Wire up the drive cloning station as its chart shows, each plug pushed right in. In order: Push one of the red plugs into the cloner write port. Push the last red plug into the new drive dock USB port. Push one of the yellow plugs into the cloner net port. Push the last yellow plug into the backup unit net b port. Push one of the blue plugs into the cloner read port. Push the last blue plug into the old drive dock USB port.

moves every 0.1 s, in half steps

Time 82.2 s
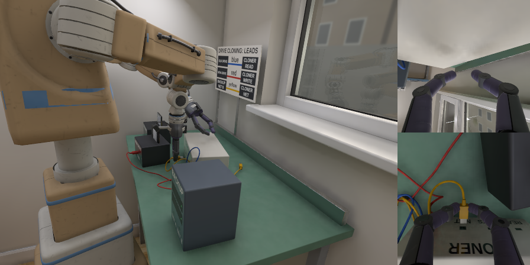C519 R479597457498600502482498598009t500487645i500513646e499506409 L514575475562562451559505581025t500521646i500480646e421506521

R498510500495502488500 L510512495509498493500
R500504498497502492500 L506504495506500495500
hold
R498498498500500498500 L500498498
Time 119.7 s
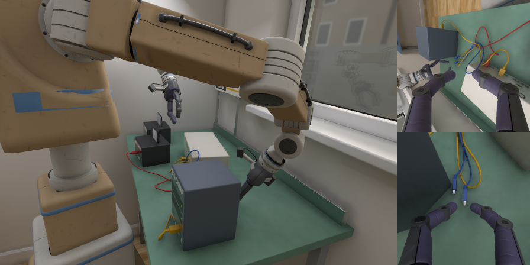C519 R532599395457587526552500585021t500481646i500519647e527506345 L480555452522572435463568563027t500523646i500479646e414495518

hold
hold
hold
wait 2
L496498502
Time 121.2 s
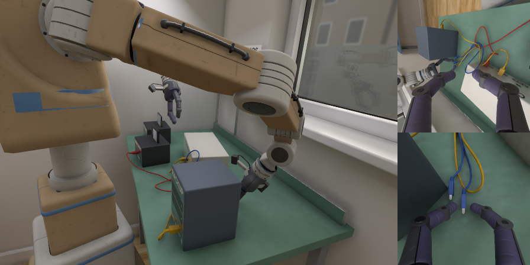C519 R529606398457586526552500585021t500481646i500519647e526510348 L480555452522572435463568563027t500523646i500479646e413495519

hold
R496500500
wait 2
Rt500504500i500496500
hold
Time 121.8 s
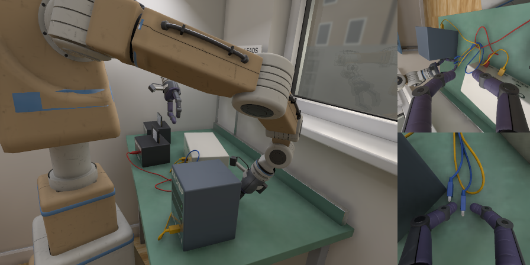C519 R528607398457586526552500585020t500481646i500518646e526511349 L480555452522572434463568563027t500523646i500479646e413495519

Rt500504500i500495500
Rt500504500i500495500
R498488498t500504500i500496500 L494496499
R502472496t500504500i500495500e506478495 L491498495
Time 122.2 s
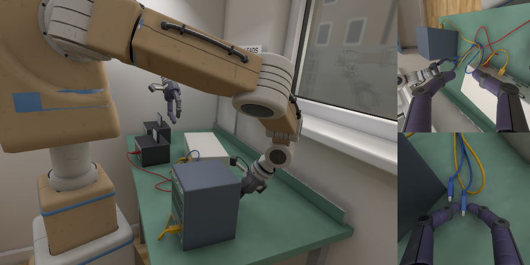C519 R528606398457586526552500585009t500487646i500513646e526511348 L480555452522572434463568563027t500523646i500479646e413495519

R502454504504496498500t500504500i500495500 L487498493498502500500
R500438516510486497500t500502500i500498500 L485498491
R491430533518474494500t500507497i500489495 L483500492498502502500
R481420552527462491500t500515493i500478488 L483500490498502502500
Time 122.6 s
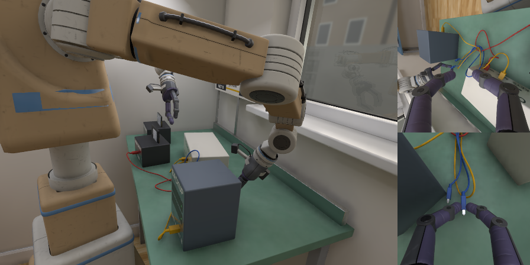C519 R528595402457586528544493590005t500489646i500511647e528503346 L478555451520572433463569563027t500523646i500479646e412496519

R468416563535454493500t500520489i500470482 L481500488498504502500
R452416567542448494500 L481500488
R433420559542446500500t500520489 L479502486498502502500
R410422547539448508500 L478502484496502502500
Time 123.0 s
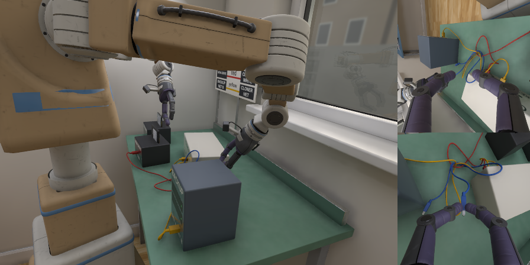C519 R519578415449579534508465593002t500490645i500509646e529497347 L474556448518571432464569563027t500523646i500479646e412497519

R396436528534456517500t500519490 L480504482496502502500
R387452517528462521500i500471483e501504508 L482508480496502502500
R391472512524468522500 L486510477
R401492515522474520500 L490514477498502502500
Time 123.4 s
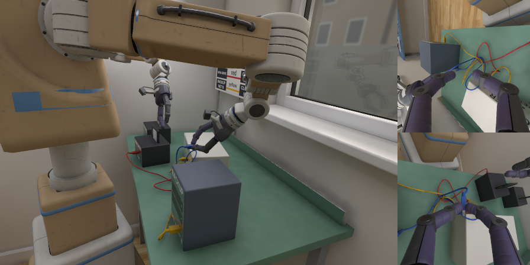C519 R496567420430564532488445583002t500490645i500509646e528497347 L471557444516570430463570562027t500523646i500479646e411500519

R416506520520482516500 L494516476
R436512524517490508500 L496516478
R454516522515496505500 L496516478
R464514520512498503500 L498516480500500500500
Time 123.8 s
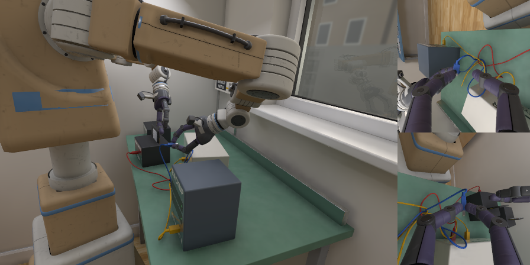C519 R483569424423555532485435575002t500490645i500509646e527505350 L470561440515570430463570562027t500523646i500479646e414503517

R473512515508500501500 L500514484
R479510512506500501500 L501512486
R487506507506500499500 L501508490
hold
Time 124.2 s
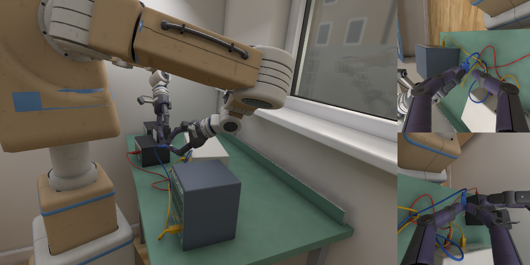C519 R477572428422552535485430570002t500490645i500509646e526508352 L471565436515570430463570561027t500523646i500479646e415505515

R496498500500502500500
hold
hold
L495504494503504494500
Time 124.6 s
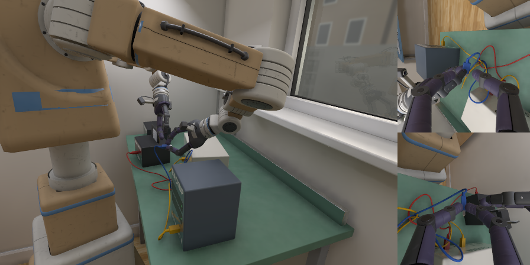C519 R477572428422552535486430570002t500490645i500509646e526509351 L471565436515570430463570561027t500523646i500479646e415505515

L495512488507510485500
L495516486508512479500
L494518484508512479500
L498520482505508485500
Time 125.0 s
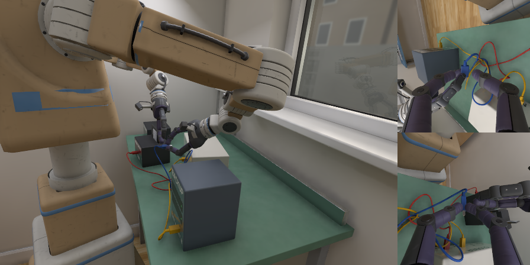C519 R477572428422552535486430570002t500490645i500509646e526509351 L470568433518571432477570568027t500523646i500479646e416507515

L502520480501504492500
L502516482
L501512486
L499506492
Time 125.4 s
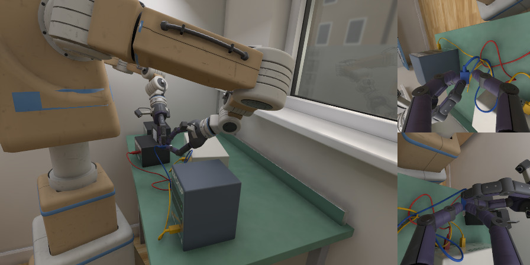C519 R477572428422552535486430570002t500490645i500509646e526509351 L471572429519571432481570568027t500523646i500479646e417510512

hold
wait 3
Lt500494500i500504501
hold
Lt500494500i500504500
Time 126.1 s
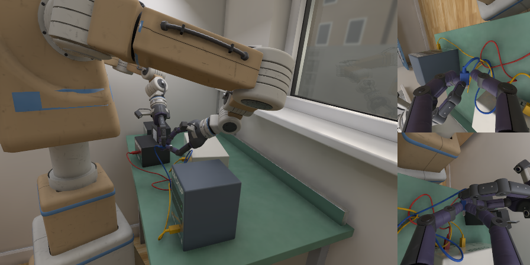C519 R477572428422552535486430570002t500490645i500509646e526509351 L471573429519571432481570568021t500518646i500481647e417510512

Lt500494500i500506500
Lt500494500i500506500
Lt500500499
Lt500498499i500502499
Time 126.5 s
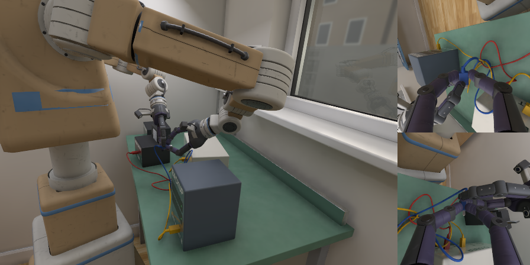C519 R477572428422552535486430570002t500490645i500509646e526509351 L471573429519571432481570568013t500515647i500485647e417510512

Lt500487494i500516492
Lt500476489i500529484
Lt500471485i500536478
Lt500473485
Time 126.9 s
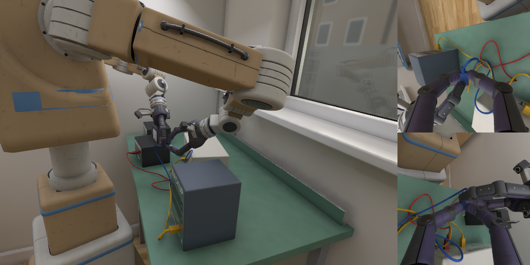C519 R477572428422552535486430570002t500490645i500509646e526509351 L471573429519571432481570568010t500513646i500487646e417510512

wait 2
Rt500514493i500479489 Lt500474486
Rt500504498i500493497
Rt500499500i500501500
Rt500497500i500503500
Rt500495500i500505500
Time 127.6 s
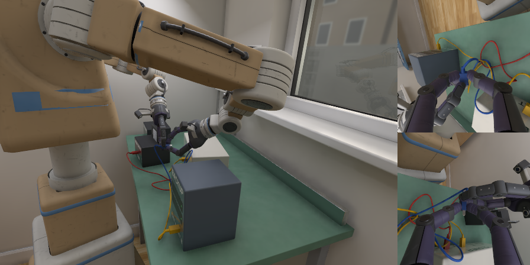C519 R477572428422552535486430570008t500488645i500512646e526509351 L472573429519571432481570568009t500513646i500487646e417510512

Rt500492500i500508500
hold
Rt500496501
R502496498i500501501
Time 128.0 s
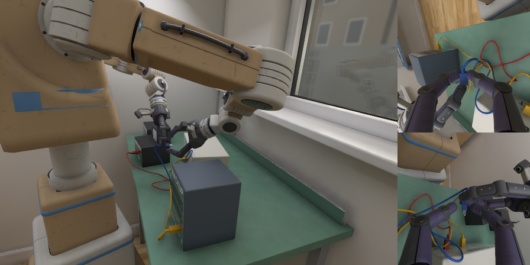C519 R477572428422552535486430570022t500481646i500519646e526509351 L472573429519571432481570568009t500513646i500487646e417510512

R511488493
R525478488
R537470484502498500500 L498498500502500500500
R543464486506498497500 L498498504
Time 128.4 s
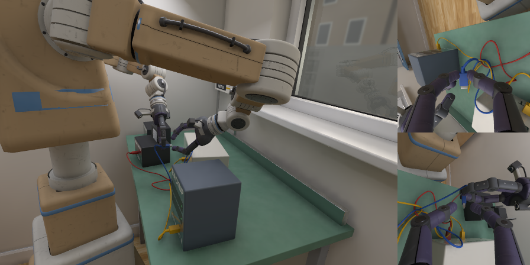C519 R484568425422551535485430570021t500481646i500519647e527506349 L472573429519571433481570569009t500513646i500487646e417510512

R544458502517494488500 L502500520508504499500
R538458522530488481500 L505502536514506499500
R532466545542482472500 L509502549518508496500
R528478562547480463500 L510502557520508496500
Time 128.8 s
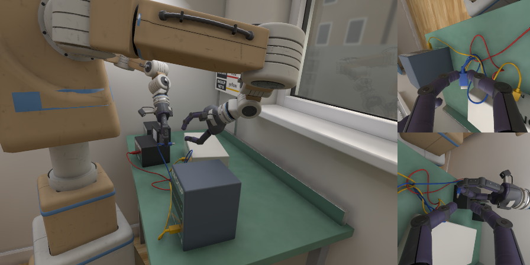C519 R493561432427554541467419548021t500481646i500519647e528499350 L473574438518578439485563576009t500513646i500487646e418506513

R523488570550482459500e499480536 L510502563522508498500e514458503
R519498573548482457500 L510500567524508500500
R518506579548484451500 L509498575526506502500
R518514585545486449500 L506498584528504503500
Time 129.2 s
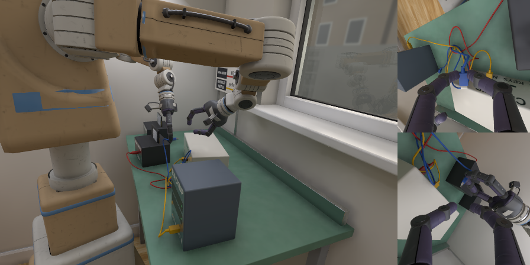C519 R498561448439560552436424513021t500481646i500519647e528496357 L476575453515587453489549587009t500513646i500487646e420498513

R517522591543486448500 L503498594531502507500
R515528593541488446500 L502498600533502511500
R511532591535492446500 L497502599533498513500
R511532589531494447500 L495508595534496515500
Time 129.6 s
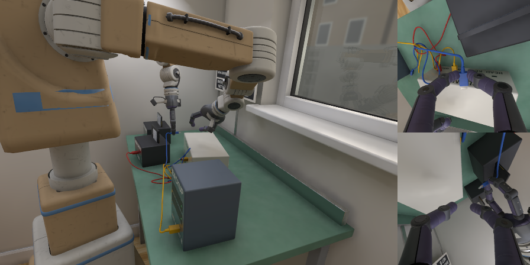C519 R502568468457563564412453488021t500481646i500519647e524499369 L476576475507596474486527595009t500512646i500487646e422490512

R508532584527498449500 L496520583532496515500
R507528572522500456500 L498534564527496511500
R506524560518502462500 L500550540523496508500
R502518546513502469500 L500558518518498504500
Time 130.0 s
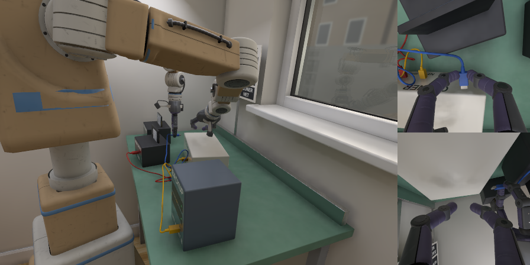C519 R504574483475563573403483482021t500481646i500519647e519503380 L476585488500600491482509598009t500512646i500487646e428490506

R501514534510504477500 L502554504514500503500
R500510524506504483500 L502546496510502501500
R500508516505502487500 L499536494508502499500
R497504514505502489500 L499530492506502499500
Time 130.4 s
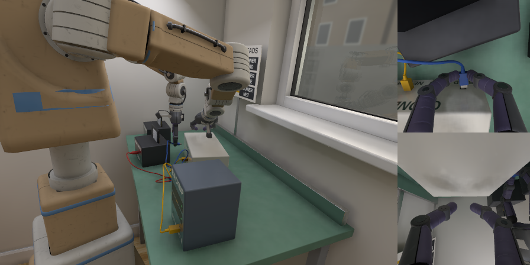C519 R505576488483562576402495482021t500481646i500519647e516506384 L476594488498600497483502598009t500512646i500487646e432497501

R497502510503502492500 L499526494
R499500506501502494500 L499518492504500498500
R498500504 L500508496
hold
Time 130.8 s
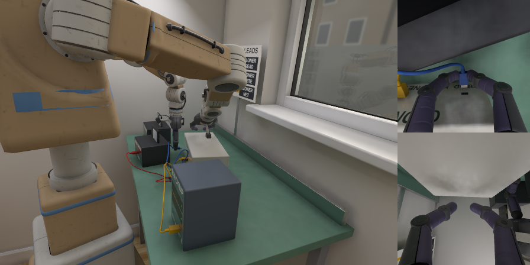C519 R505577491486562577401500483021t500481646i500519647e514507386 L477598487499600500483500599009t500512646i500487646e433500498

hold
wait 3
R500496496
hold
hold
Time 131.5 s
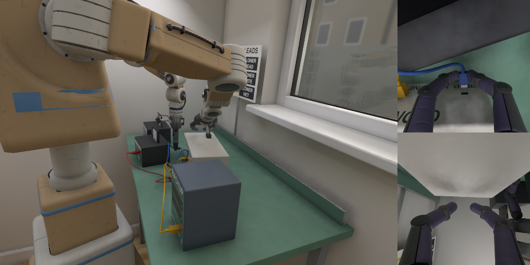C519 R505577490487562577401500483021t500481646i500519647e514506386 L477598487499600500483500599009t500512646i500487646e433500498

R498498498t500502500i500498500
R498506498t500506500i500494500e493502511 L498498500502502496500
R496514498 L502500500501502490500
R498516500502500498500t500506500i500494500 L504500500503500488500
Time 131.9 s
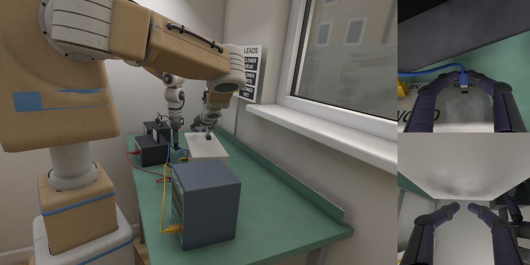C519 R505579490487562578401500483011t500486646i500514647e514507387 L478599487503600501484500599009t500512646i500487646e432500500

R498516498t500506500i500494500 L504498500503500488500e495496511
R496516496t500506500i500494500 L506498501501500490500
R498516498t500506500i500493500 L508498501501500494500
R498518498t500501500i500497499 L510498501
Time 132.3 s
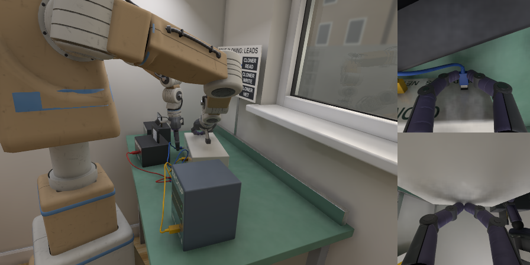C519 R505582491487561578401501483000t500492646i500508647e512510387 L479599487509600502483499599009t500512646i500487646e431499502

R498520496t500508496i500487494 L510498501
R498522496t500518491i500474485
Rt500526484i500463474 L502498502500502498500
hold
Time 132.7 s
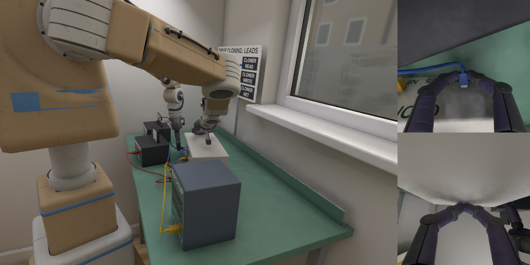C519 R505583491487560579401501483000t500495645i500505645e512511387 L480599487510600502484499599009t500512646i500487646e431499501

Ri500465476
L502496500
L508496501
L512498501
L514498501
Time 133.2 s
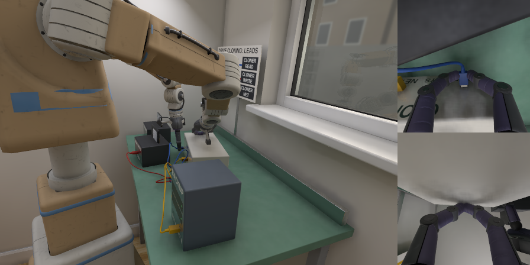C519 R505583491488560579401502483000t500495644i500505645e512511387 L481599488509600502484499599009t500512646i500487646e432500500

L514496501
Rt500524486 L514496501
hold
L510496501
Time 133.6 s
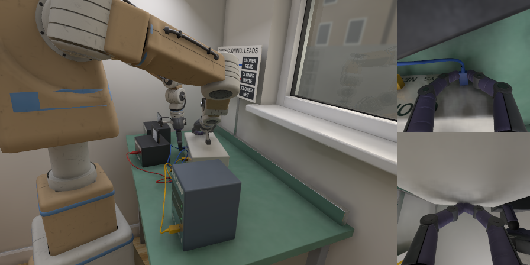C519 R505583491488560579401502483000t500495644i500505645e512511387 L482599488509600502484499599009t500512646i500487646e432500499

L510496501
hold
hold
hold
